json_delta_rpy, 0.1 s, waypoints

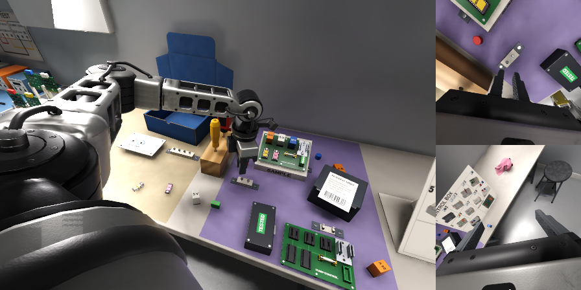R 377 -404 1278, 62 -25 -74, -37 -93 0, 110. L 429 330 905, 0 0 -100, -54 -84 0, 19. Base. Head 48 40. Camera 97 63 1345, 51 57 -64, 75 -67 0

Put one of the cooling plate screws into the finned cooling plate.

{"right": {"position": {"x": -0.1, "y": -0.6, "z": 0.9}}, "left": {"position": {"x": 0.0, "y": 0.0, "z": -15.0}, "rotation": {"roll": 0.4, "pitch": -0.6, "yaw": 1.3}}, "base": {"forward": -0.3, "left": 0.1, "turn_left": 0.0}, "head": {"pan": -0.2, "tilt": 0.0}}
